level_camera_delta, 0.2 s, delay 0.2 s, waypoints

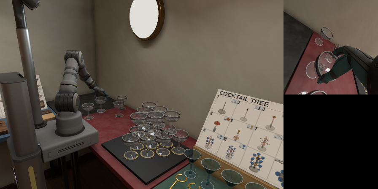R -310 497 1398, 0 100 0, 97 0 26, 77, tips 13 -7 104, 18 83 105, 3 83 105. Base. Camera 1447, 0 31 95, 100 -2 0

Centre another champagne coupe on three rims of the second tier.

R552451427500502500485t501522502i499483501m500493500 B501501500
